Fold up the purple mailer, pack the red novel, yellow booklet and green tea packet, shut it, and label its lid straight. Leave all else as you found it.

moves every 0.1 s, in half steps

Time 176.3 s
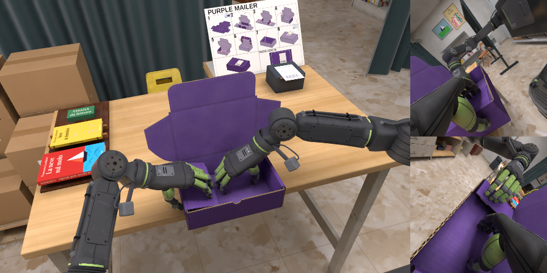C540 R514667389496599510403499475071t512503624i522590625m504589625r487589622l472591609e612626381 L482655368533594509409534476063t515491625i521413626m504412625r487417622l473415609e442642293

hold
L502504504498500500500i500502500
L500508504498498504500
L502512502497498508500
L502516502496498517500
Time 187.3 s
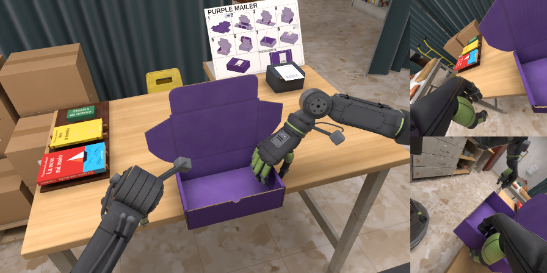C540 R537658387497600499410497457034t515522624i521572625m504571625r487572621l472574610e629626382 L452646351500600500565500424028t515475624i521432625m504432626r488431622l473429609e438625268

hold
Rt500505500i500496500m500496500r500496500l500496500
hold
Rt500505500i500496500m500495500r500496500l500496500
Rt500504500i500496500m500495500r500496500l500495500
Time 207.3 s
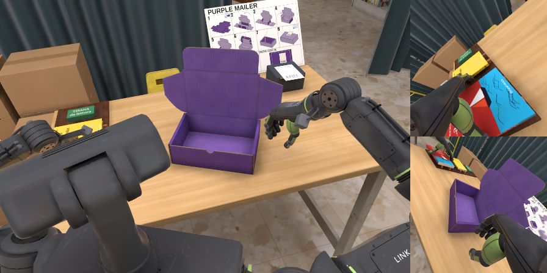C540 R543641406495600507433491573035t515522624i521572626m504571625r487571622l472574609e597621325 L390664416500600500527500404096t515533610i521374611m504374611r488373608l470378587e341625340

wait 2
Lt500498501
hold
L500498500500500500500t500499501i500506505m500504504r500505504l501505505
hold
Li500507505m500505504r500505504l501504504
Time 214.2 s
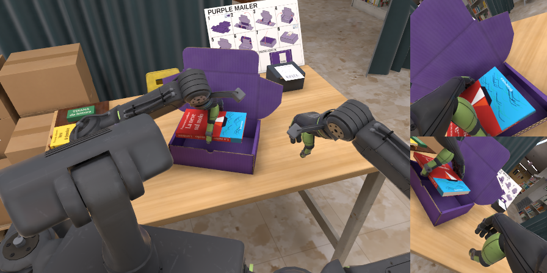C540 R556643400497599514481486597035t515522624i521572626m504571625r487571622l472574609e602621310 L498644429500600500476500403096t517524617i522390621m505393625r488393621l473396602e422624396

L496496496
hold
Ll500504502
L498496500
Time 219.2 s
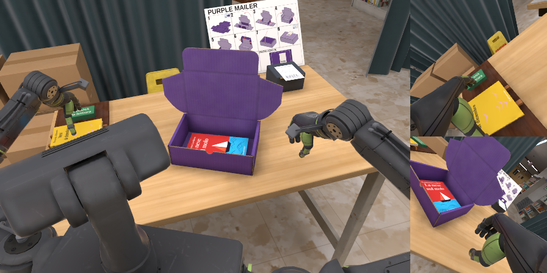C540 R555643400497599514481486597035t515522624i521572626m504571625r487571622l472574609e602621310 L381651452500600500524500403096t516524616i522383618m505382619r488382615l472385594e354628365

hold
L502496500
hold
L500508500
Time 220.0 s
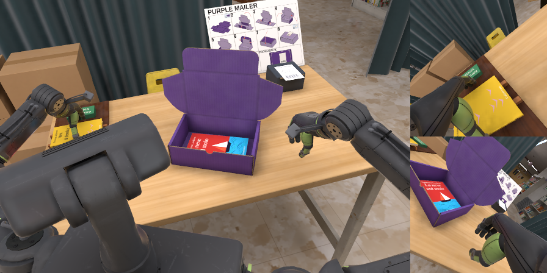C540 R555643400497599514481486597035t515522624i521572626m504571625r487571622l472574609e602621310 L380663453500600500524500403096t516524616i522383618m505382619r488382615l472385594e354631364

L502520498
L500504498
hold
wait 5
Lt499495503i500506504m499505504r500505503l500504504
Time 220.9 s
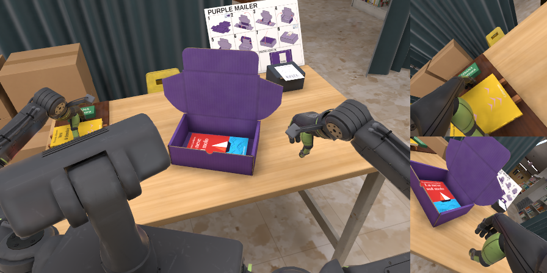C540 R555643400497599514481486597035t515522624i521572626m504571625r487571622l472574609e602621310 L380665453500600500524500403096t516524616i522383618m505382619r488382615l472385594e353632363

Lm499505503
Li500507504m500506504r500505503l500504504
L500498498t500498501i500508504m500506503r500504503l500504503
Lt500498501i500507503m500506503r500504503l500507505
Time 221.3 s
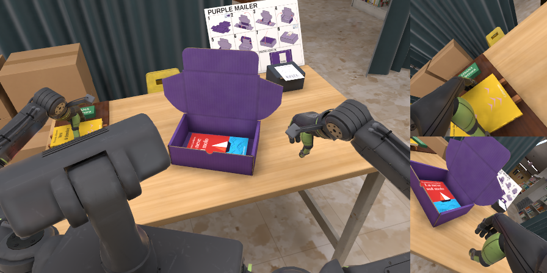C540 R555643400497599514481486597035t515522624i521572626m504571625r487571622l472574609e602621310 L380665453500600500524500403096t515519619i521391623m504389623r488388618l472391599e353632363

Li500506502m500506502r500505503l500507505
Lt500497502i499500500m500506501r500506502
Lt501500500r500506501
Lm500505500r500505500
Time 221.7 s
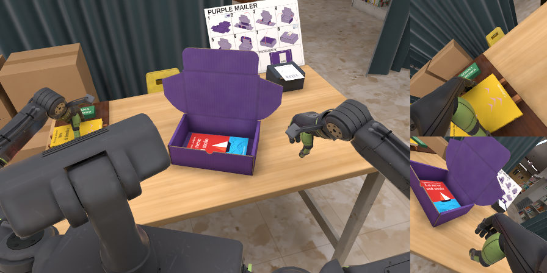C540 R555643400497599514481486597035t515522624i521572626m504571625r487571622l472574609e602621310 L380665453500600500524500403096t515519620i521393624m504397625r488395621l472398604e353632363

L500498500m500505500r500505500
Li500501500m500505500r500505500l500496498
Lm500505500r500506500
Lt500497501i500502501m500501500r500503500
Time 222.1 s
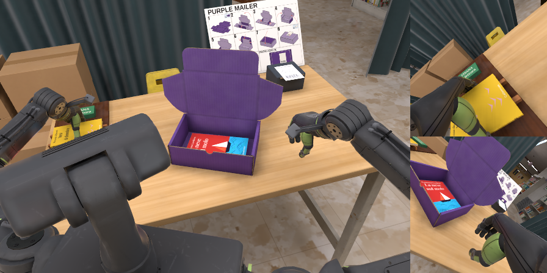C540 R555643400497599514481486597035t515522624i521572626m504571625r487571622l472574609e602621310 L380665454500600500524500403096t516520619i521394624m504402625r488401621l472395602e353632363

Lt499488503i500506502m500501500
Lt499480505i500510503m500503500r500502501l500501501
Lt499479504i500511503m500507500r500505501
Lt499482504m500509501
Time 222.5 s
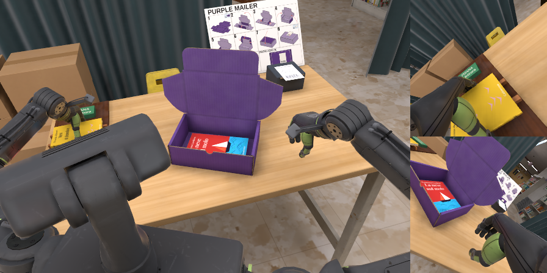C540 R555643400497599514481486597035t515522624i521572626m504571625r487571622l472574609e602621310 L380665453500600500524500403096t516514621i521395624m504400625r488399621l472396602e353632363

Li500512503l500501501
Lt498484503l500501501
hold
L500500500
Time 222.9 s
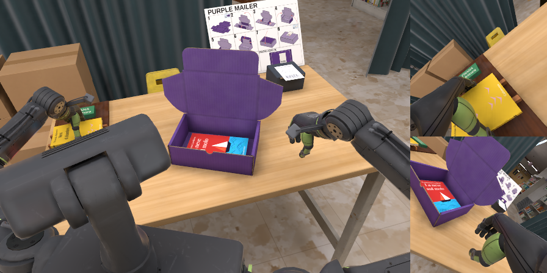C540 R555643400497599514481486597035t515522624i521572626m504571625r487571622l472574609e602621310 L380664453500600500524500403096t516515622i521395624m504399625r488399621l472398604e353632363

L500492500i500511503l500502501
L500478498
L500460498
L508442495502504500500t498486502m501511500l500502501
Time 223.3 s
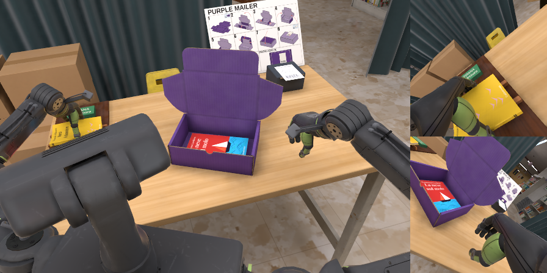C540 R555643400497599514481486597035t515522624i521572626m504571625r487571622l472574609e602621310 L380660453500600499524499403096t516513622i521397625m504399626r488398621l473402605e354631364

L535424486502514500500
L564418473500524502500e510476515
L585432465500528502500t496486502r501508502
L597454462500528502500
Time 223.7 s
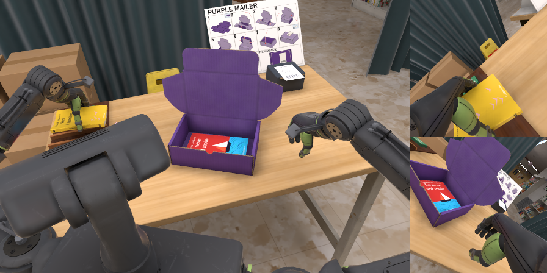C540 R555643400497599514481486597035t515522624i521572626m504571625r487571622l472574609e602622310 L392645449500600500509500400096t517513623i521396625m504399625r488399621l473403606e356627367

L604472461500526500500t495487501
L606482461500526500500
L608486458500524500500r500507501
L608486460500522500500
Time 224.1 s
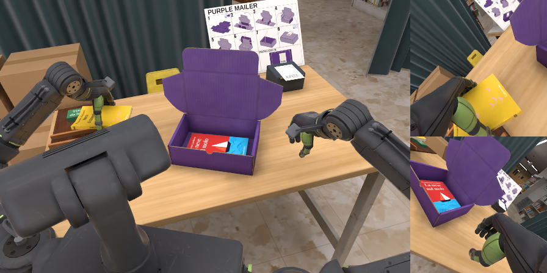C540 R555643400497599514481486597035t515522624i521572626m504571625r487571622l472574609e602622310 L415641442500600500490500400096t516513622i521396625m504399625r488399622l473403606e362626374

L611490464500518500500e545494542
L611496466500514500500e553490541
L611498468500512500500t494488501r501507501
L609498468500510500500
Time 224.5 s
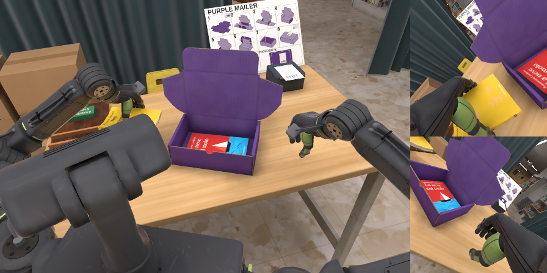C540 R555643400497599514481486597035t515522624i521572626m504571625r487571622l472574609e602622310 L440640435500600500479500402096t516513622i521396625m504399625r488399622l473403606e373625383

L612498472500506498500
L612498474
L612496476
L614498478e600480532
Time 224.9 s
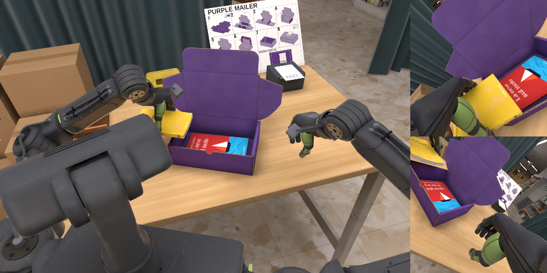C540 R555643400497599514481486597035t515522624i521572626m504571625r487571622l472574609e602622310 L465640430500600500476500403096t515513622i521396625m504399625r488399622l473403606e391623392

L615500480
L611504482
L612514490
L596520496
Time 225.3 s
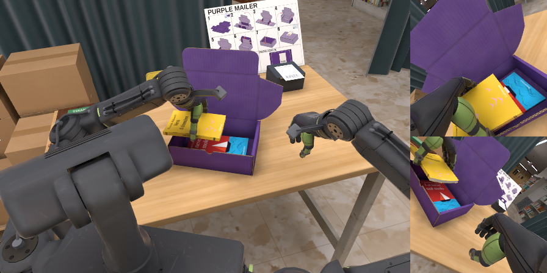C540 R555643400497599514481486597035t515522624i521572626m504571625r487571622l472574609e602622310 L490642427500600500476500403096t515514622i521397625m504400625r488399622l473403606e413621396

L552512499
L512502499t497488502l500501501
hold
hold
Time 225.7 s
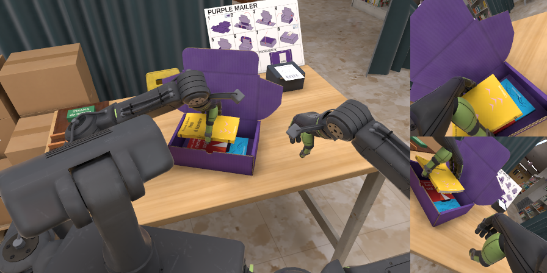C540 R555643400497599514481486597035t515522624i521572626m504571625r487571622l472574609e602622310 L497644428500600500476500403096t515515621i521397625m504400626r488399622l473403606e420621396

L498496500
Lt498487502i500508502l499500500
L507502505
L516508514
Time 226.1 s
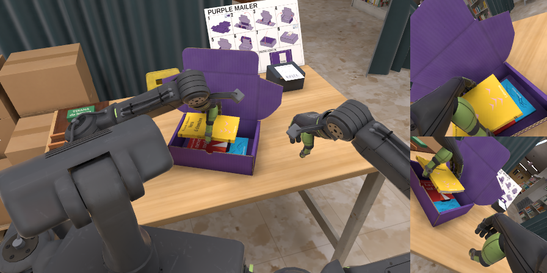C540 R555643400497599514481486597035t515522624i521572626m504571625r487571622l472574609e602622310 L497644428500600500476500403096t515514622i521397625m504400625r488399622l472403606e420621396

L516524514l500499500
L509540509
L502556502
L498566498t498487502l500501501e492530501
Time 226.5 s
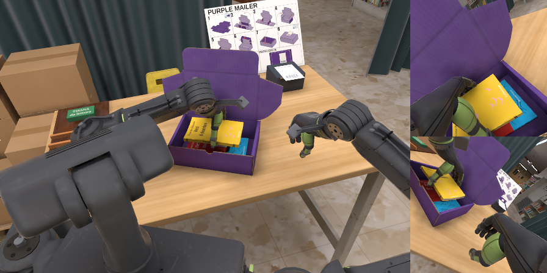C540 R555643400497599514481486597035t515522624i521572626m504571625r487571622l472574609e602622310 L500653431500600500476500403096t515514622i521397625m504400625r488399622l472402606e422626396

L498558496
L496542496
L498522496l500499500
L498508498
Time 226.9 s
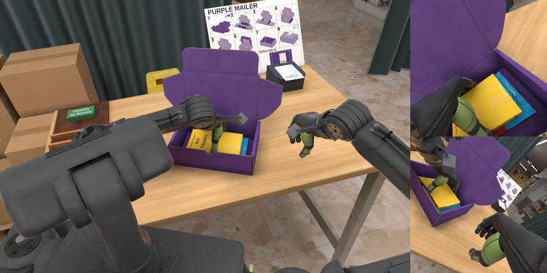C540 R555643400497599514481486597035t515522624i521572626m504571625r487571622l472574609e602622310 L500664430500600500476500403096t516514622i521397625m504400625r488399622l472402606e420631396

hold
hold
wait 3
L496496498
hold
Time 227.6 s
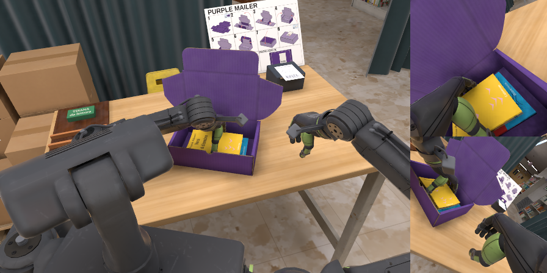C540 R555643400497599514481486597035t515522624i521572626m504571625r487571622l472574609e602622310 L500664430500600500476500403096t516514622i521397625m504400625r488399622l472403606e420631396

hold
hold
L498496500t498492502i499506502m500506501r500505501l500499500
L498488498t499498500i500501500m500502500r500501500
L498468498t500501499i500499500m500499500r500498500
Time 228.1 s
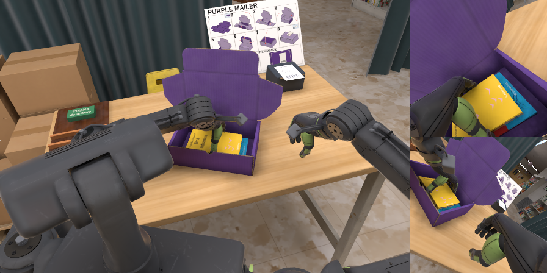C540 R555643400497599514481486597035t515522624i521572626m504571625r487571622l472574609e602622310 L500663430500600500476500403096t516516621i521395624m504400626r488400622l472402606e420631396

L494446497t500502498i500499499m500496499r500497500l500497499
L481420490t500502498i500498499m500495500r500495500
L468406483t500502499i500496499m500496500r500495500l500497498
L474432487t500499501i500493497m500493498r500493498l500493496
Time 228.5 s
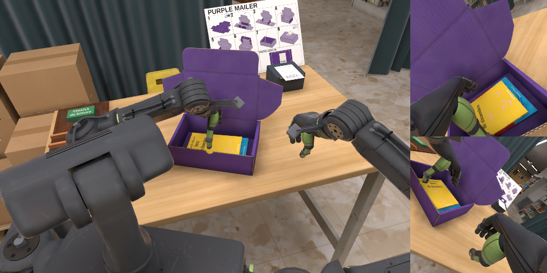C540 R555643400497599514481486597035t515522624i521572626m504571625r487571622l472574609e602622310 L496648429500600500476500403096t516519619i521395625m504395626r488394622l473401605e418623396

Lt500497502
Lt499497502
Li500500499l499496498
hold
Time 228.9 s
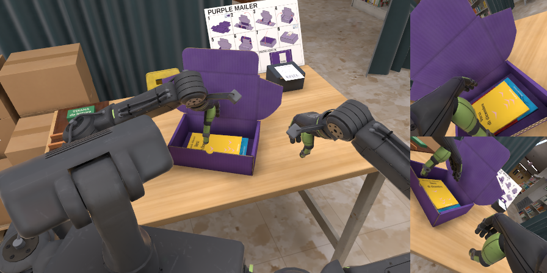C540 R555643400497599514481486597035t515522624i521572626m504571625r487571622l472574609e602622310 L495645428500600500476500403096t515516621i521390622m504390623r488389620l472394601e418622396

Ll499498498
L467494495t500490503i500509504m500512502r500513502l500511506
L413486493t500489503i500508504e421498496
L373482499i500508503r500511501l500510505e384500488
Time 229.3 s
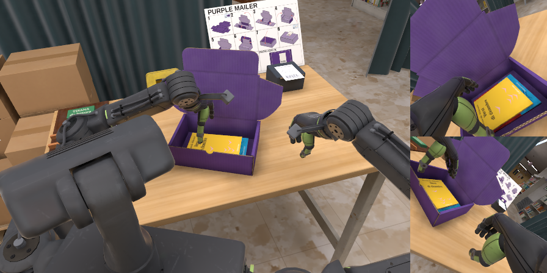C540 R556643400497599514481486597035t515522624i521572626m504571625r487571622l472574609e602622310 L488644427500600500476500403095t515508623i521397625m504399625r488400622l472403606e410622396

L362484508i500511501m500506500r499505500l500505502
L365490520t500498500i500511500m500505500r499505500
L370488528t500497500i500503499m500505500r500505500
L371490532500498502500t500494500i500502499m500505500r500504500
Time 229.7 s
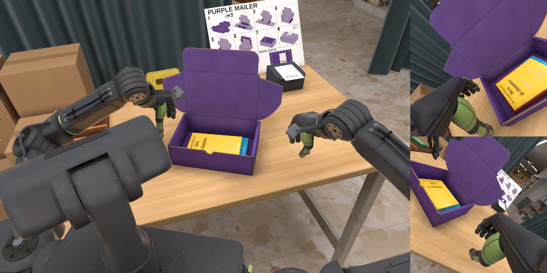C540 R555643400497599514481486597035t515522624i521572626m504571625r487571622l472574609e602622310 L459641431501600500476500403081t515503624i521408625m504406625r487407622l473410609e386624390

L367494534500494502500t500494500i500501500e404504450
L369496534500490500500i500503500m500501500
L369496532502488500500t500490501i500506501m500503500
L373500539502486500500t500499500i500501500m500501500
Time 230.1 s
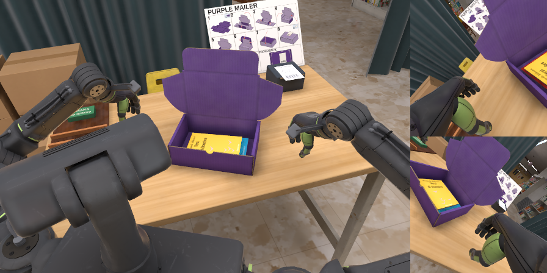C540 R555643400497599514481486597035t515522624i521572626m504571625r487571622l472574609e602621310 L430640438500600501482501402071t515496624i521411625m504409625r487409622l473410609e367626379

L383502557502484500500i500499500
L391506570502482500500
L394506578504480500500
L396508581504480500500e496498496
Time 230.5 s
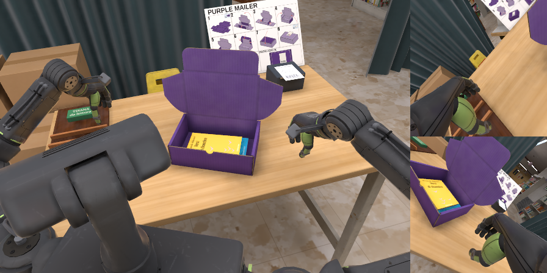C540 R555643400497599514481486597035t515522624i521572626m504571625r487571622l472574609e602621310 L405642452500600503495503400071t515497624i521410625m504410625r487409622l473410609e361627373

L396508583504480500500e505494506
L403512587504478500500
L413522594504478502500
L431528594504478502500
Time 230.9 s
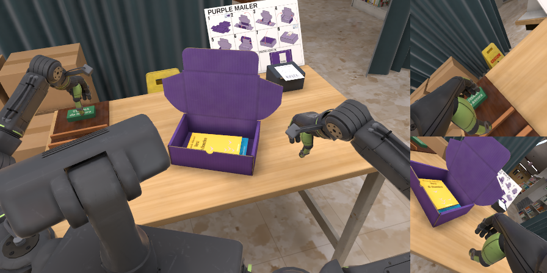C540 R555643400497599514481486597035t515522624i521572626m504571625r487571622l472574609e602622310 L383646470500600504511504401071t515497624i521410625m504410625r487409622l473410609e365626377

L449530588504480500500
L460530583506482499500
L476520555504486502500
L492506523
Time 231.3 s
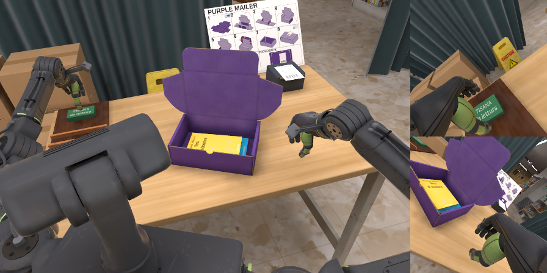C540 R555643400497599514481486597035t515522624i521572626m504571625r487571622l472574609e602622310 L373653486499600506524506403071t515497624i521410625m504410625r487409622l473410609e379624386

hold
hold
hold
hold
